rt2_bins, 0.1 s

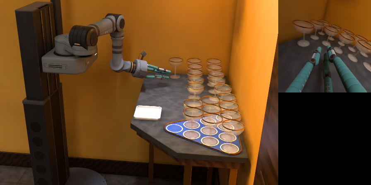R 511 312 70, 87 40 -27, 42 -35 83, 25. Base. Camera 672 -1604 801, -15 90 -40, 99 17 1

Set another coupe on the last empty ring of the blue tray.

0 121 144 130 128 128 128 205 128 128 128
